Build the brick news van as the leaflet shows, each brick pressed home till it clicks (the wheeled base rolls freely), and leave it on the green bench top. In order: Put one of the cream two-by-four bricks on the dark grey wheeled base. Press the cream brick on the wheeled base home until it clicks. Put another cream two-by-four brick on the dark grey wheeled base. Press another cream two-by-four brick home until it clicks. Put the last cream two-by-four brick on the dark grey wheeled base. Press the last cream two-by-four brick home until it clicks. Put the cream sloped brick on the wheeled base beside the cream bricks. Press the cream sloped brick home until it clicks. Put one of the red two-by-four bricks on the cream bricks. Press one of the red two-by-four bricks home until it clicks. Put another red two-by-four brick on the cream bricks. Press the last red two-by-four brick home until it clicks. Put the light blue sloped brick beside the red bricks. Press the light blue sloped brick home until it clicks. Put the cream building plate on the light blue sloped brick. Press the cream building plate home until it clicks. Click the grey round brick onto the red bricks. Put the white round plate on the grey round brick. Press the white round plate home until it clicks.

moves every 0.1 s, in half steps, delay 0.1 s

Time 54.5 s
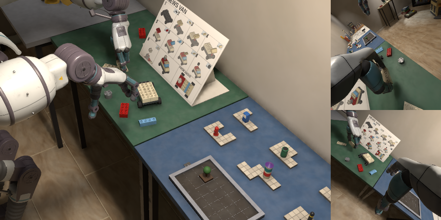C543 R461718489500600500575500566119t521486652i530630654m506630655e358666395 L458755592499600501453499588037t521481653i521403655m509444579e362706686

L532496482501426496500
L532498482501424496500
L532500482501424496500
L532500482499426494500
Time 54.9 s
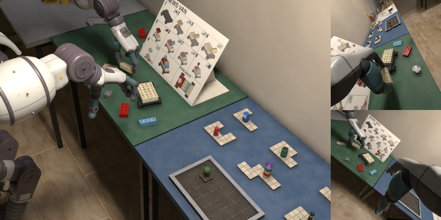C543 R461718489500600500575500566119t521486652i530630654m506630655e358666395 L465754588499600500412499547037t521481653i521403655m509444579e364696684

L531500481501426496500e539472467
L531500484501426496500e544472461
L531500481503426497500e557480448
L533502481503428497500e562488442
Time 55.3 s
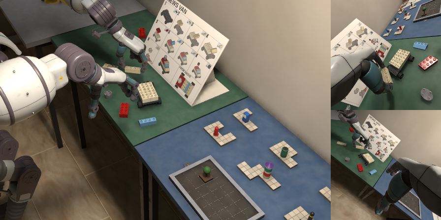C543 R461717489500600500575500566119t521486652i530630654m506630655e358665395 L471754585500600500400500504037t521481653i521403655m509444579e372691677

L538508479501436498500e564494436
L540508479501450498500e559494437
L531514481503470500500
L517518488
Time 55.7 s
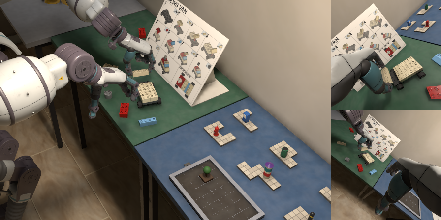C543 R461718489500600500575500566119t521486652i530630654m506630655e358666395 L478756581499600499405499469037t521481653i521403655m509444579e383690666

L508514496
L503508503
L500504500
hold
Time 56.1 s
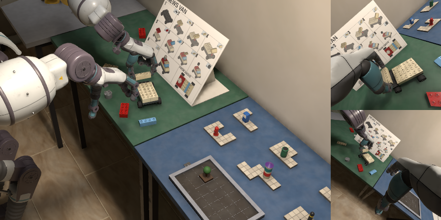C543 R461718489500600500575500566119t521486652i530630654m506630655e358666395 L479758581499600500405499468037t521481653i521403655m509444579e384692664

hold
hold
hold
L501508493496502499500
L502516488493504499500
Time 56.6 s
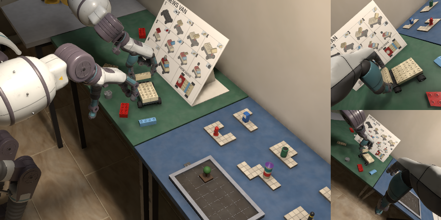C543 R461718489500600500575500566119t521486652i530630654m506630655e357666395 L479758580500600499405500469037t521481653i521403655m509444579e384692664

L502522488
L502520494
L501518496498500499500
L500514497
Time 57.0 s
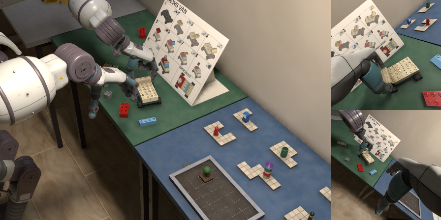C543 R461718489500600500575500566119t521486652i530630654m506630655e357666395 L479762578500600497405499470037t521481653i521403655m509444579e384696664

L500510497
L500508497
L501508498
L501510498e503500497
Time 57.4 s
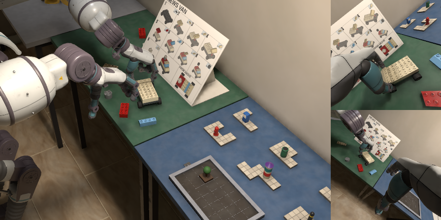C543 R461718489500600500575500566119t521486652i530630654m506630655e357666395 L479764578500600497405499470037t521481653i521403655m509444579e385697664

L501512498e503500497
L500512497
hold
hold
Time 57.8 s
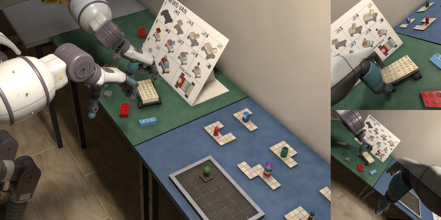C543 R460717489500600500575500566119t521486652i530630654m506630655e357666395 L479765577501600497405500470036t521480653i521403654m509444579e385697664

hold
L500508500t501489499i502511499
L500504500t500499500i500500501
L500502500t500501500i500499500
L499500502
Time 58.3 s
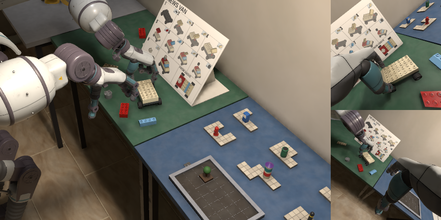C543 R461718489500600500575500566119t521486652i530630654m506630655e357666395 L479765577500600497405499470039t521482653i521401655m509444579e385697664

L499496502t500501500i500500499
L500488500t500501500i500499500
L501470498t500505500i500496500m500500501
L507456501t500509500i500492500m500501506e501470496
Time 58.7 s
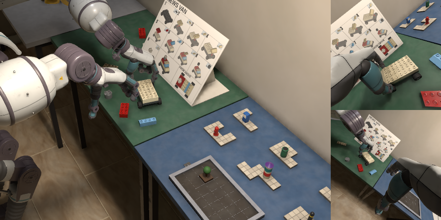C543 R461718489500600500575500566119t521486652i530630654m506630655e357666395 L479764577500600496405499470041t521483653i521400654m509444579e385696664

L528462510502500501500t500511500i500490500m500502509
L553480517504500501500t500510500i500490500m500502509
L566500520i500494500m500500507
L565508519504500498500i500498500m500499505
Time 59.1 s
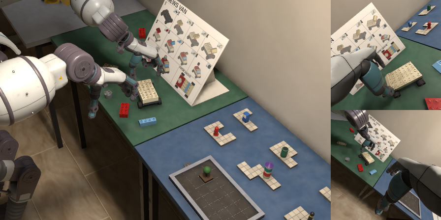C543 R460718489500600500575500566119t521486652i530630654m506630655e358665395 L486757580500600498405499470058t521495653i521388655m509446588e387693660

L541516513e514506483
L518520507
L507526503m500500501
L507534503e504540498
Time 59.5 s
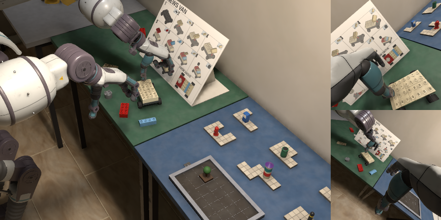C543 R460717489500600500575500566119t521486652i530630654m506630655e358666395 L494760582500600499405500470061t521498653i521387655m509445592e389695658

L510544503e504564498
L510552503e500576500
L507548503t503496501e500558500
Lt504494501
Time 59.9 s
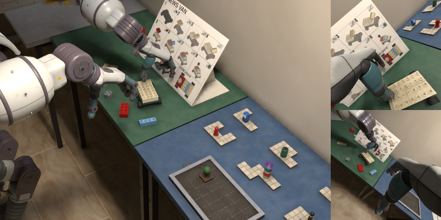C543 R460717489501600500575500566119t521486652i530630654m506630655e357666395 L496762582497600498405496470065t518502652i521387655m509445593e390704657

Lt505493501
Lt505492502
L502542507t506492502
Lt505491502
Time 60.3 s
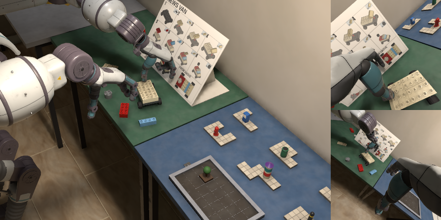C543 R460717489501600500575500566119t521486652i530630654m506630655e357666395 L495762582495600497405495470065t519501652i521387655m509445593e391704657

L499532504t506490502
L496518502t505489502
L493504502t505489502
L490488502
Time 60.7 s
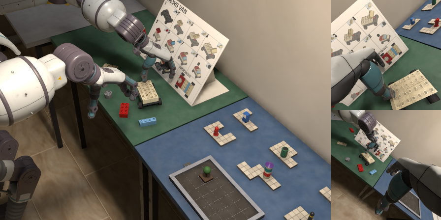C543 R460718489500600500575500566119t521486652i530630654m506630655e357666395 L495762582496600498405495470062t523498653i521387655m509445593e390704658

L490476500
L494470498t500495500
L485472480503510497500t497503499e497478503
L469478462501524498500t496506499e492482509
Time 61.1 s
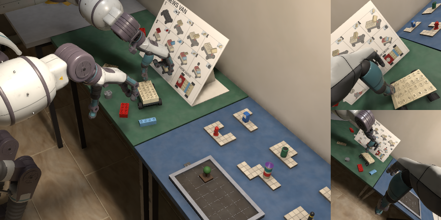C543 R461718489500600500575500566119t521486652i530630654m506630655e357666395 L493757582500600499404500470053t525490654i521387655m509445593e389701659

L460488450500544500500t497506499e485494519
L462500454500562500500e477508528
L466508460499574502500t499502500e476516530
L467510461499576502500e479520527
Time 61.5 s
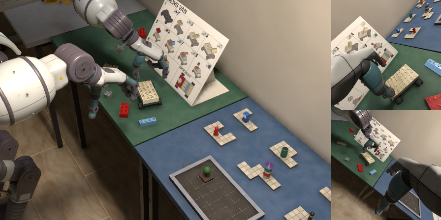C543 R461718489500600500575500566119t521486652i530630654m506630655e357666395 L485755571501600501401501511060t522497653i521387655m509445593e385701663

L467508461499576502500
L467506458499578502500
L469506459497578503500
L467508461497578503500
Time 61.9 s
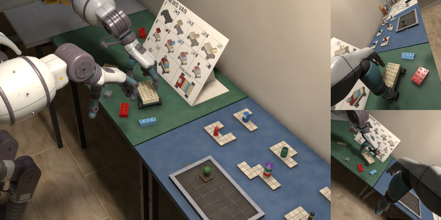C543 R461718489500600500575500566119t521486652i530630654m506630655e357666395 L479756564501600501417500555061t521497653i521387655m509445593e384706666

L469508459497578503500
L467508458497578503500e521538471
L467508458497578503500e526536462
L467510458500578503500e533508455
